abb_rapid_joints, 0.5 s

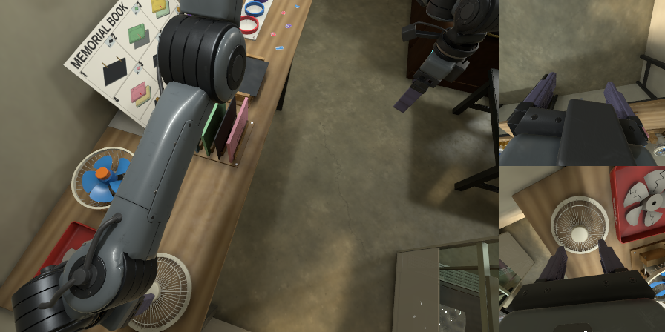R joints 19 32 69 45 39 -79 147, 203 -781 953, -1 0 -100, -98 -22 1, 60. L joints 8 -7 -38 93 -2 -103 40, 391 -35 1019, 0 0 -100, 0 -100 0, 94. Torso joints 662. Base. Camera 350 -611 1490, -26 32 -91, 76 65 1
T_ROB_R: MoveAbsJ [18.7,32.2,68.7,44.7,38.9,-78.9,147.0], vmax, fine, tool0;
T_ROB_R: g_MoveTo 59.8;
T_ROB_L: MoveAbsJ [7.7,-6.6,-37.5,93.0,-2.3,-103.0,40.2], vmax, fine, tool0;
T_ROB_L: g_MoveTo 94.0;
Set_torso [662.3];
Set_base [0.0,0.0,0.0];

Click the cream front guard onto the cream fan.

T_ROB_R: MoveAbsJ [20.6,35.1,72.5,32.9,30.1,-69.6,147.0], vmax, fine, tool0;
Set_base [-0.1,0.0,0.0];
